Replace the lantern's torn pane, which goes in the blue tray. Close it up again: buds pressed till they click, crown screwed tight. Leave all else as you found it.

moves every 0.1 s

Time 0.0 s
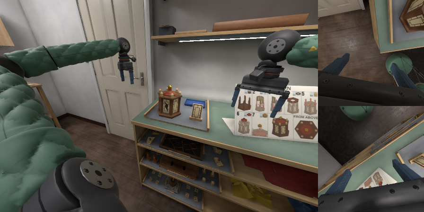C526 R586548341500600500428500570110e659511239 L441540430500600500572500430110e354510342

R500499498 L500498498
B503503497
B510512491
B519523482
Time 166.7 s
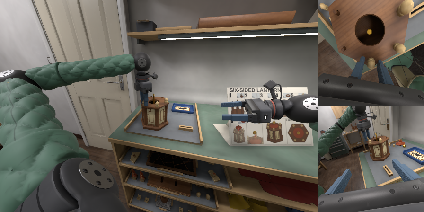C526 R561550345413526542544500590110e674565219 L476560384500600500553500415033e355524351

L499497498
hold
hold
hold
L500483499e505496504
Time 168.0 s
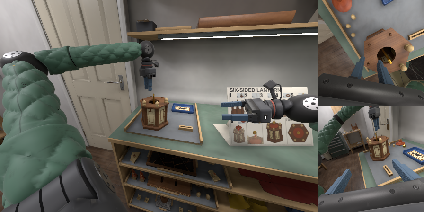C526 R561550345413526542544500590110e674565219 L479548411500600499561500421033e366507356

L507520550501496500500
L507525549501496499500
L507529547501496499500
L505535544501495500500e525505523
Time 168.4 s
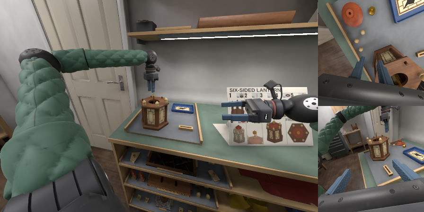C526 R561549345413526542544500590110e674565219 L482558432500600499566499425033e375505363

L505539539502495500500e524507523
L504545531501495500500
L503549524501495500500
L502549514501496500500
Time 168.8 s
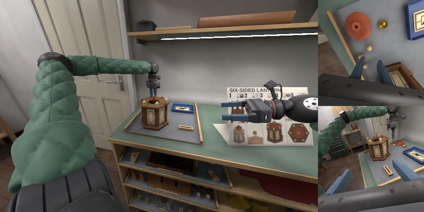C526 R560550345413526542544500590110e674565219 L484577446499600499571500430033e383509371

L500544507501497499500
L499528502501498499500
L499509499
hold
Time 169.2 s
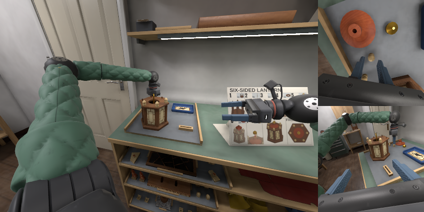C526 R560549345413526542544500590110e674565218 L484590448500600500573500432033e383513373

L500497498
hold
hold
L499506499
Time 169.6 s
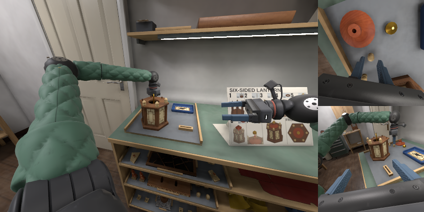C526 R560550345413526542544500590110e674565219 L484590448500600500573500432033e383513373

L499513498
L500517498500500501500
L500514499
L500510499
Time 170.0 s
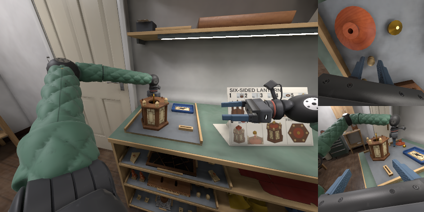C526 R560550345413526542544500590110e674565218 L484596448499600500573500432033e384514374

L499505498
L499501498
hold
L500498499500500500467
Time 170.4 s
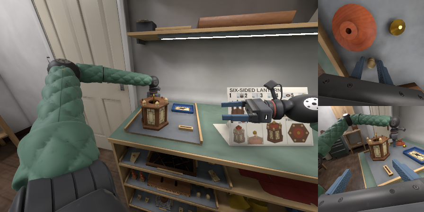C526 R560549345413526542544500590110e674565219 L484598448499600500573500432033e384515375

hold
hold
L499498498
hold
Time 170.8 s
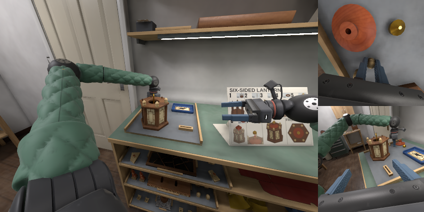C526 R560550345413526542544500590110e674565218 L484598448499600500573500432019e384515375

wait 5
L499497498
hold
hold
hold
L500493498
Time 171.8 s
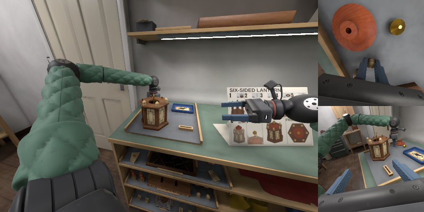C526 R560549345413526542544500590110e674565219 L484598448499600500573500432019e384515375

L500486498
L499472496
L497459493
L495450486
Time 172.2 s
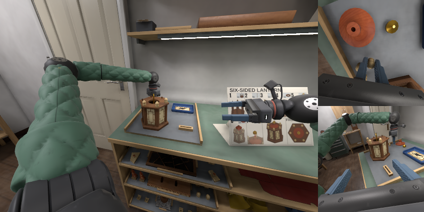C526 R560550345413526542544500590110e674565218 L484588447500600500573500432019e382513372

L494448479
L492450471
L489454465
L487458460e481499484
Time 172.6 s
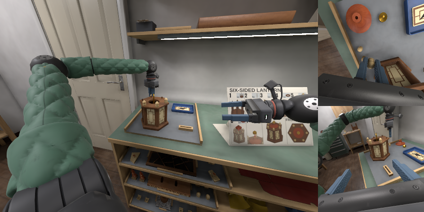C526 R560549345413526542544500590110e674565219 L481568437500600501573500432019e375511366

L486461457e481501484
L486465454e481503484
L485468452e481501482
L485474452e483482474
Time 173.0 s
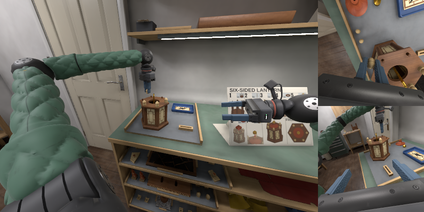C526 R561549345413526542544500590110e674565219 L475554419500600501573500432019e365514358

L485480452e483477470
L488496459500500500500e484490477
L491515470
L494518483
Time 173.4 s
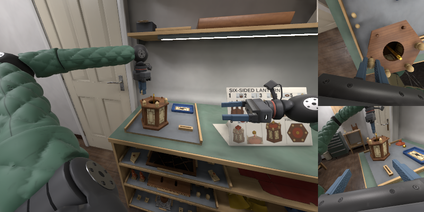C526 R561549345413526542544500590110e674565220 L470552403500600501573501432019e357510347

hold
hold
hold
hold
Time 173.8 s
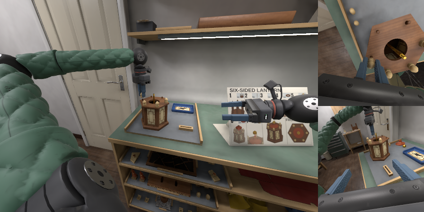C526 R561549345413526542544500590110e674565219 L470555402500600500573500432019e356510346

hold
L500502499
L501504499
L501506498
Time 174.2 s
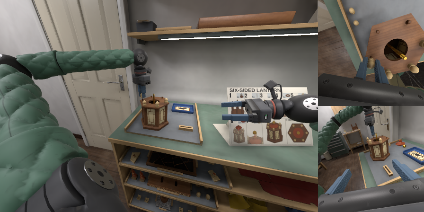C526 R561549345413526542544500590110e675565219 L470556402500600500573500432019e357510346

L500506498
L500507498
L500508499
L500511499
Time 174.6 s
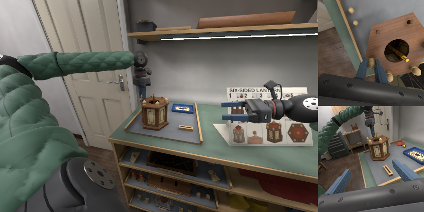C526 R561549345413526542544500590110e675565219 L470558402500600501573501432019e356511347

L500513499
L500506498
hold
hold
L500501498
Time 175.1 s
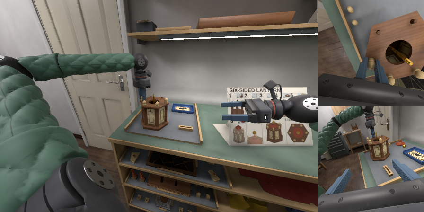C526 R561550346413526542544500590110e674565219 L470561402500600501573500432019e356512347

L500499498499500500514
L500498498
hold
hold
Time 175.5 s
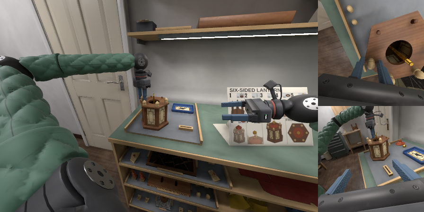C526 R561549345413526542544500590110e674565219 L470561402500600499573500432033e356512347

hold
hold
hold
L500483499
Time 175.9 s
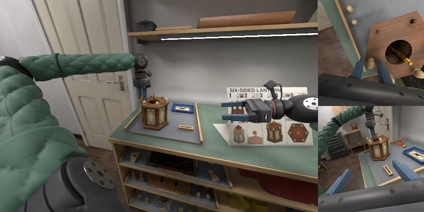C526 R561549345413526542544500590110e675565219 L470560402500600499573500432033e356512347

L499469501
L499470512501505500500
L499483525501511500500
L498500537500513500500
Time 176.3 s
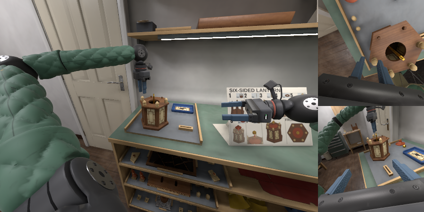C526 R561549346413526542544500590110e674565219 L470550409500600500566500425033e358512350

L498513543500513500500
L498523541500512500500
L498529538501512500500
L498536529501512500500e509521518
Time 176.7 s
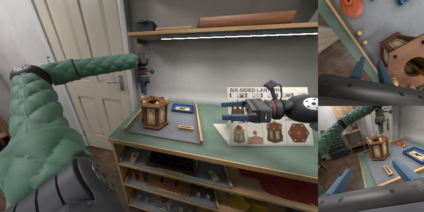C526 R561549345413526542544500590110e674565219 L469561426500600499552499414033e362520358

L498541523501513500500e507523516
L499545516501513500500e505526514
L499546510501512500500e504525512
L499544505501510500500
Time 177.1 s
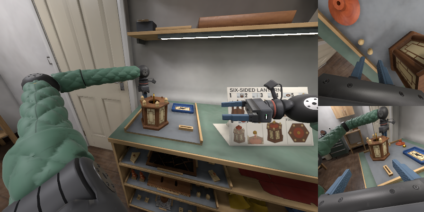C526 R561549345413526542544500590110e675565219 L469581433500600500535500406033e363529362

L499539502501509500500
L499521499501505500500
L499507498
hold
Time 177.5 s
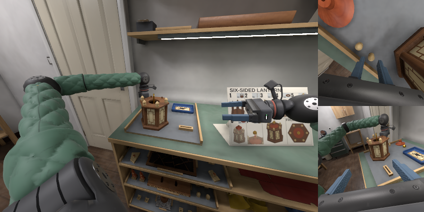C526 R561549345413526542544500590110e675565219 L469589434500600500530500405033e363532363

hold
L500505498
L500513498
L499517498
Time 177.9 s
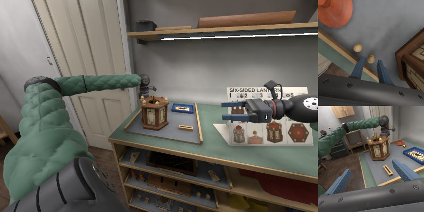C526 R561549345413526542544500590110e674565219 L469593434500600500530500405033e363532363

L499514498
L500510498
L500506498
L499502498
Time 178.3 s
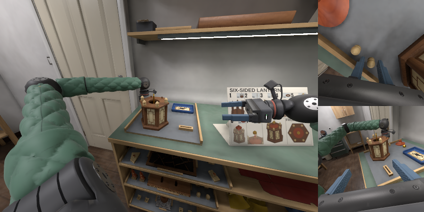C526 R561549345413526542544500590110e675565219 L469598434500600500530500405033e363533363

hold
hold
L500498498500500500467
hold
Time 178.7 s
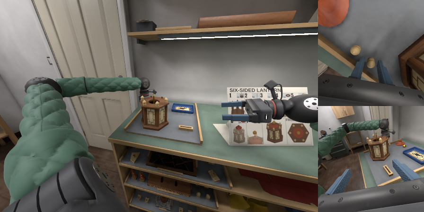C526 R561549345413526542544500590110e675565219 L469598433500600500530500405032e363533364

hold
hold
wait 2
L499493498
L499486498
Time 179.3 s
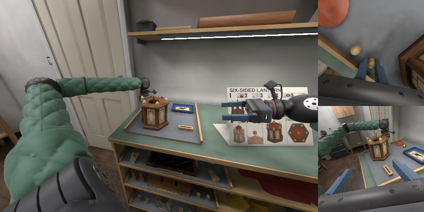C526 R561549345413526542544500590110e675565219 L469597433500600500530500405019e363533363

L500473498
L500462497
L501452496e503503504
L503450493e506497505
